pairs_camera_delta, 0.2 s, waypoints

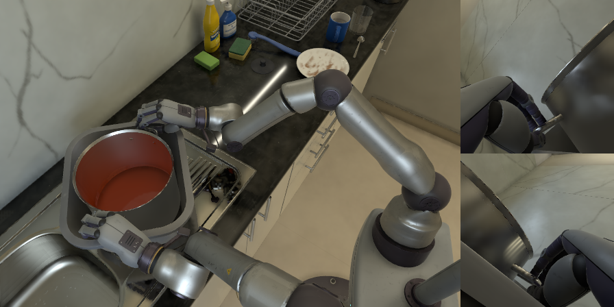R -244 -69 960, -89 30 34, -45 -44 -78, 5, tips 15 37 136, 23 58 137, 6 59 137, -12 57 134. L -304 165 790, -78 5 63, 47 71 53, 6, tips 11 -39 136, 23 -61 138, 6 -61 138, -12 -58 134. Camera 905, 0 -58 -81

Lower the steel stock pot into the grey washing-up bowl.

R: position x=+7 y=+1 z=-1 rotation rx=-0.1 ry=+3.7 rz=-2.6 grip=+5 thumb thumb_x=+1 thumb_y=-3 thumb_z=+0 index index_x=+1 index_y=+6 index_z=+0 middle middle_x=+0 middle_y=+4 middle_z=-1 ring ring_x=+0 ring_y=+6 ring_z=+0 | L: position x=+10 y=+2 z=+0 rotation rx=-1.7 ry=+0.3 rz=-7.5 grip=+3 thumb thumb_x=+4 thumb_y=+2 thumb_z=-1 index index_x=+0 index_y=-3 index_z=+0 middle middle_x=+0 middle_y=-5 middle_z=+0 ring ring_x=+0 ring_y=-6 ring_z=+0
